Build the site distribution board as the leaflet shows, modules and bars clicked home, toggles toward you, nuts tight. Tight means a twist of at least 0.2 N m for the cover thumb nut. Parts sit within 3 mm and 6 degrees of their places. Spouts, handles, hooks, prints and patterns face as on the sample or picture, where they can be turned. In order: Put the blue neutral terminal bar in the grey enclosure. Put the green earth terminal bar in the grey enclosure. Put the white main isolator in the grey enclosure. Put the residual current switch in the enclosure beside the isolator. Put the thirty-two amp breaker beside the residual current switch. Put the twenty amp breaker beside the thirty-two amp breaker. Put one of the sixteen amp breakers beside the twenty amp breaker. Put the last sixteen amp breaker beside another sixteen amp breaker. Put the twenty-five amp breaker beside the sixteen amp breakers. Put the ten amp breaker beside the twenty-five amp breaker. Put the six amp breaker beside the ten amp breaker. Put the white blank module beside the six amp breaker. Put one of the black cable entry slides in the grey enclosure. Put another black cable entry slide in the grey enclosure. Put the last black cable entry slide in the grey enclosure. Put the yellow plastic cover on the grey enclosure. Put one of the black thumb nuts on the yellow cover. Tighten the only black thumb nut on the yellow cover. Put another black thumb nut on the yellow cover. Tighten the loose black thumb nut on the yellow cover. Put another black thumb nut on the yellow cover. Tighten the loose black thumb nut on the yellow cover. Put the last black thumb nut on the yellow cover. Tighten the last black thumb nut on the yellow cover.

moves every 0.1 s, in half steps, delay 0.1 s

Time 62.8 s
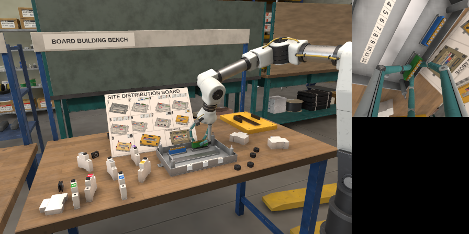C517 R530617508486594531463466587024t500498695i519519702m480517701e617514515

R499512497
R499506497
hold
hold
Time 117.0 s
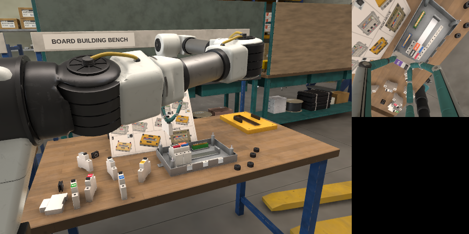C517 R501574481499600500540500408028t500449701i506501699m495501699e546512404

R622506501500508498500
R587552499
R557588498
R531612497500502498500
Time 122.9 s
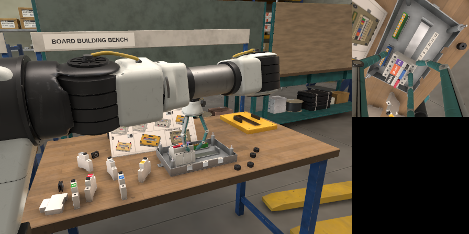C517 R518606481498600502537503407068t500425699i520512700m480512700e552520397

hold
hold
R498484498t500501500
R498466498
R497436495500498498500
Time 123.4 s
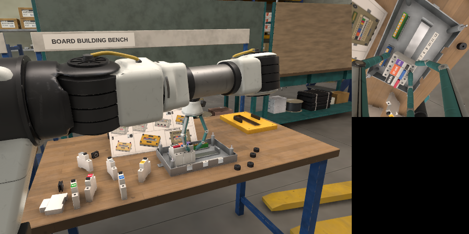C517 R518606481498600502537503407065t500428699i519511700m481512699e552520397

R495410493500494498500
R484400487500480498500
R470406477500462498500
R452434463500436498500
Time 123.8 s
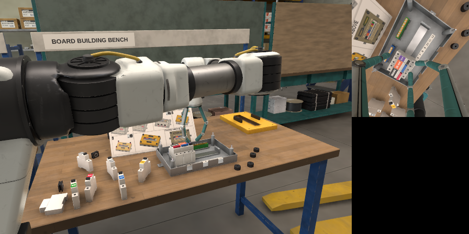C517 R517593480498600502542503409065t500428699i519511700m481512699e552518396

R435462452501414496500
R423488442501396496500
R415502439501386496500
R412510434500380498500
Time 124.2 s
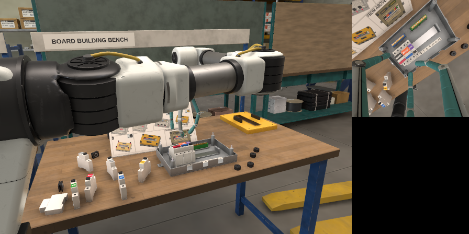C517 R507588474499600502578502437065t500428699i519511700m481512699e553518395

R410514434500380498500
R410514434500378498500
R408516433500378498500
R408516433498378498500
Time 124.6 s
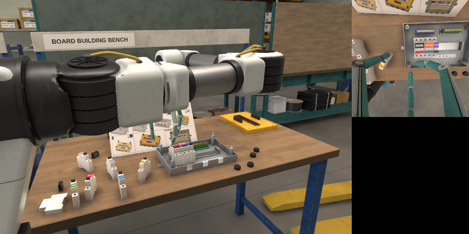C517 R493590464500600502600501497065t500428699i519511700m481512699e552519396

R410516434498378500500
R410516434498378500500
R410516434498378500500
R410516434498378500500
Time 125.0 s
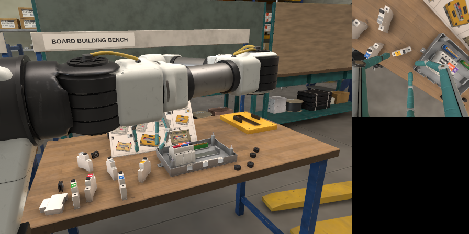C517 R479593454499600502580500559065t500428699i519511700m481512699e550519400

R410516434500378500500
R410516434500378500500
R412516434500380500500
R417514439498388500500
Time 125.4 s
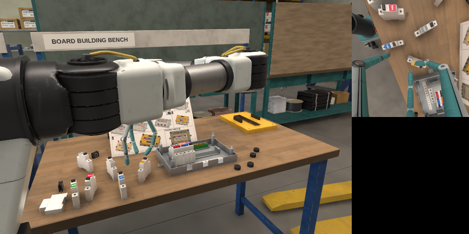C517 R465596444499600501527499596065t500428699i519511700m481512699e545519407

R426514447498400500500
R442510458498422500500
R459506469500446500500
R477502480500468500500
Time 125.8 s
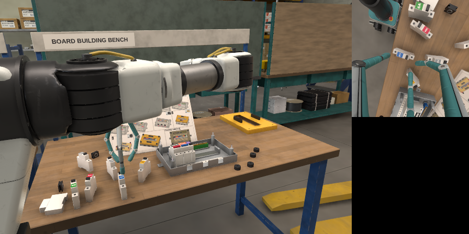C517 R454598436500600500475500597065t500428699i519511700m481512699e539520413

hold
R495498495
hold
hold
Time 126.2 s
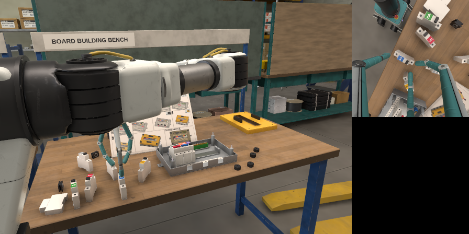C517 R452599435500600500466500594065t500428699i519511700m481512699e538520414

hold
R498502498
R498508498
R499518496
R499526496
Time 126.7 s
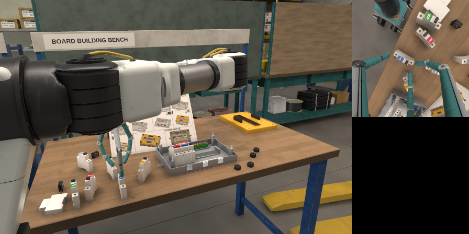C517 R452599435500600500466500594065t500428699i519511700m481512699e538520414

R501534496
R501538496
R501536496
R499530496
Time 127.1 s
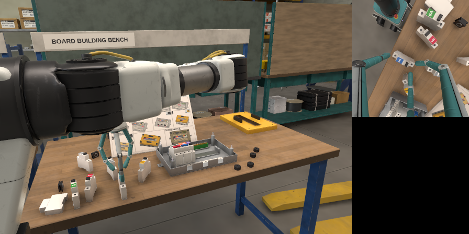C517 R453605435500600500466500594065t500428699i519511700m481512699e538522414

R499520496
R499510496
hold
hold
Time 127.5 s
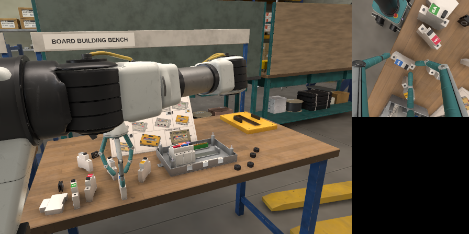C517 R453608434500600500466500594065t500428699i519511700m481512699e538523414

hold
hold
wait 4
Rt500527500i484490498m516490498
Rt500533500
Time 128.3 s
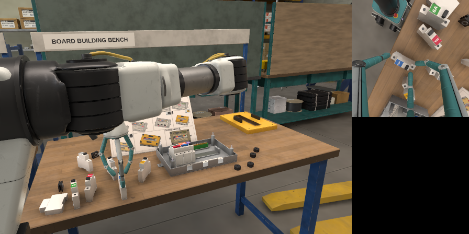C517 R453608434500600500466500594053t500437700i515509699m485509699e538523414

Rt500528500
Rt500520499i494496498m506496499
Rt500527497i490491496m510491497
R500500498t500526496i487485494m513485495
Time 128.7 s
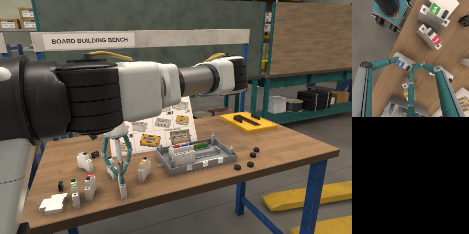C517 R453608434500600500466500594031t500456700i506508699m493508700e538523414

Ri485479492m516479492
Ri484474489m517475489
R498500498500502498500i483471487m518471486
hold
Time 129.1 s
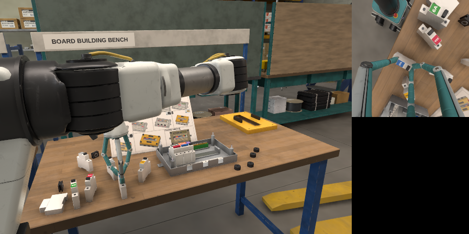C517 R453608434500600500466500594028t500452700i506504699m495504699e538523414

hold
hold
hold
R501486496
R502468498502502500500
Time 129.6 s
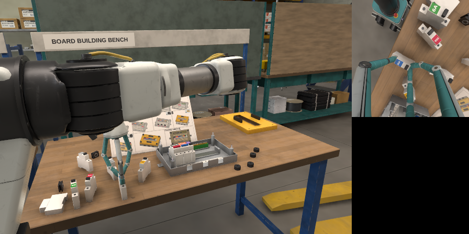C517 R453608434500600500467501594028t500450700i506501699m495502699e538523415

R508438503502512500500
R516408511502522500500
R531386520500540500500
R544376528500558500500
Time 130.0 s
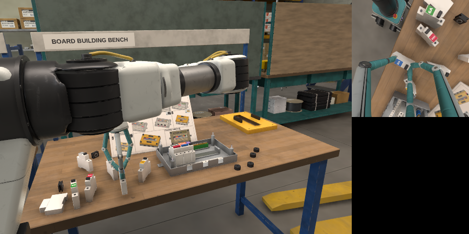C517 R455599435500600500473500596028t500449701i506501699m495501699e540520412

R560388539500578500500
R571408547500592500500
R580434552500604500500
R588454558500612500500
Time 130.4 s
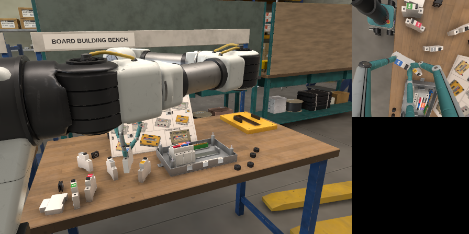C517 R464583442500600500514500599028t500449701i506501699m495501699e545518406

R591468560500616500500
R593474563500618498500
R595476563500620498500
R595476563500620498500
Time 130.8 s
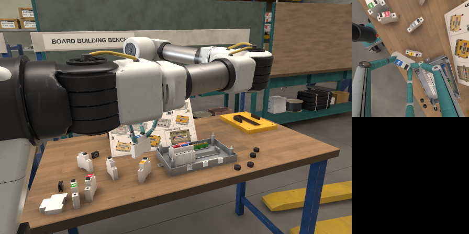C517 R478578452500600500569500572028t500449701i506501699m495501699e550518400

R595476561500620498500
R595478561502620498500
R595478563502620498500
R595480563502620498500
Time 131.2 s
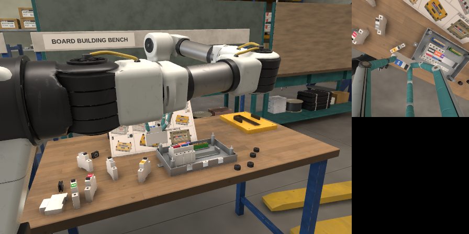C517 R493575462500600500599500515028t500449701i506501699m495501699e552518397

R593480563502620500500
R593480563502620500500
R593480561502620498500
R591486558500618498500
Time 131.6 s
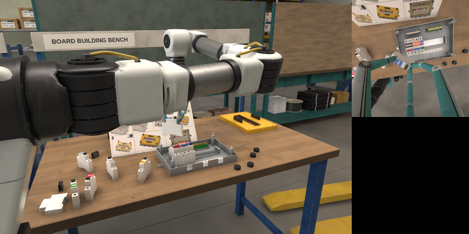C517 R508572473500600500588500452028t500449701i506501699m495501699e551518397

R580502552500606498500
R569528544502590498500
R549566531502566498500
R533598520502544498500
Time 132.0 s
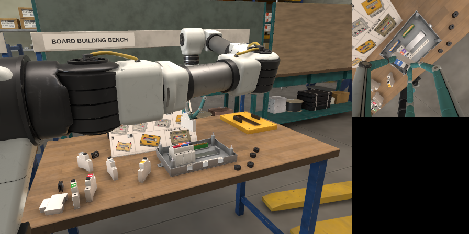C517 R521574481500600500548500413028t500449701i506501699m495501699e550518399

R517616509
R508618503
R502596498
R499568496
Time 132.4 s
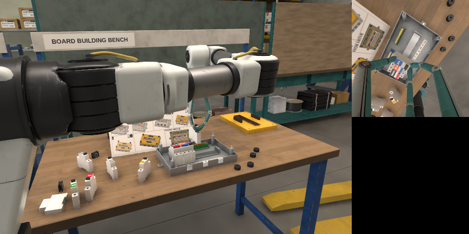C517 R524591484501600500536499407028t500449701i506501699m495501699e551521398

R497536495
hold
hold
hold
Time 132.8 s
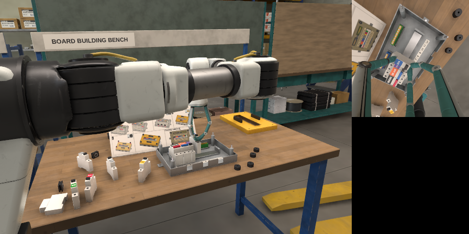C517 R524598483501600500536500407028t500449701i506501699m495501699e551522398

hold
R499500496502500500500
R497506493504500501500
R495514491
R493522491504500503500
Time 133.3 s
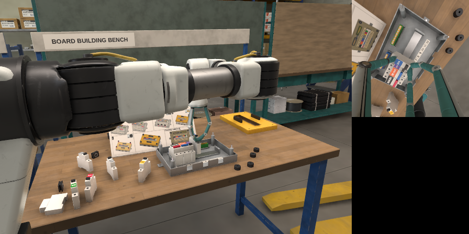C517 R524599483500600501535501406028t500449701i506501699m495501699e552522397

R491524492
R491522494
R493518495502500500500
R493516495
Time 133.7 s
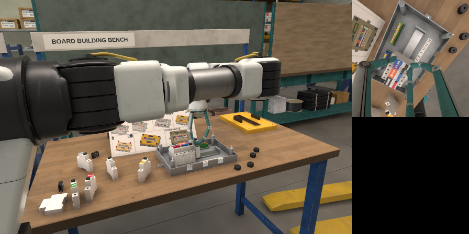C517 R523603483499600502535502407028t500449701i506501699m495501699e552522396

R495512495
R496508497
hold
hold
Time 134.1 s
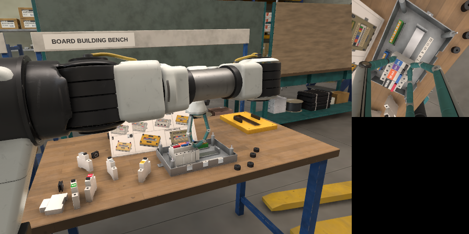C517 R523606482500600503536503407028t500449701i506501699m495501699e552523396

hold
hold
R499498496
R499500496500498500500
R499506496
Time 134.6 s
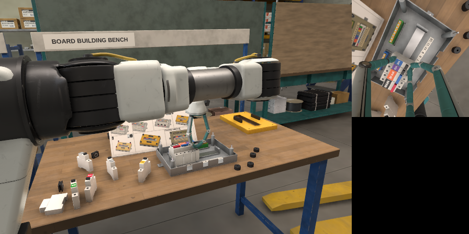C517 R523606482499600503536503407028t500449701i506501699m495501699e552523396

R498512498
R498520498
R498526498
R498530498
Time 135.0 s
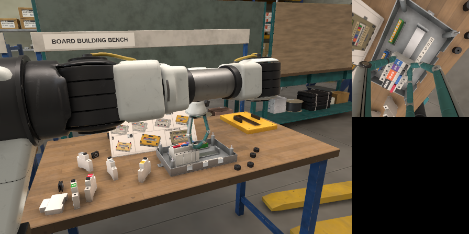C517 R522607482499600503536503407027t500448700i505500698m496501698e552523396

R501532496i496503499m501502500
R500530498i494504499m501503500
Ri492503498m501503500
R504520490i490496498m503496500
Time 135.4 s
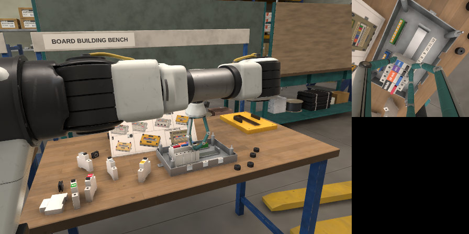C517 R522608484498600505536505407029t500455700i505507698m496507698e552523396

R502514488i489489498m504489500
R502504490i487484497m505483499
R501496492
R499494494
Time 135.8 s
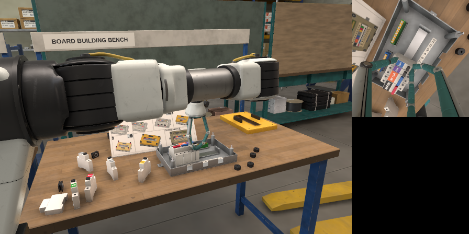C517 R522608483499600504536504407028t500454700i504506700m496506700e552523397

R499492494
hold
hold
hold
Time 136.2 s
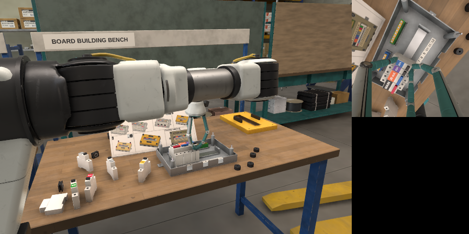C517 R522607483499600503537503407028t500453700i504506701m495506701e551523397

Rt500488500i513507500m487507500
Rt500467498i514508499m486508499
Rt500467497i513508498m487508498
Rt500474496i509505499m491505499
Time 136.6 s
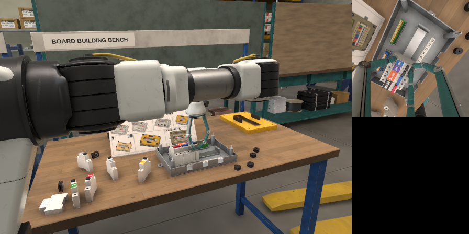C517 R522607483499600502536502407060t500429700i515512700m484512700e552523397

Rt500499500i503500500m497500500
Rt500508502i501498501m500498501
Rt500511502i499497500m502497500
hold
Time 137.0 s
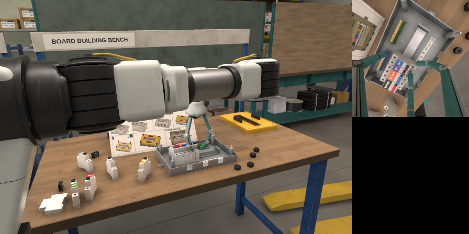C517 R522607483499600502536502407069t500424699i520512700m480512700e552523397

R498498498
Rt500501500
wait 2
R498484498
R498468498
R496436497500498500500
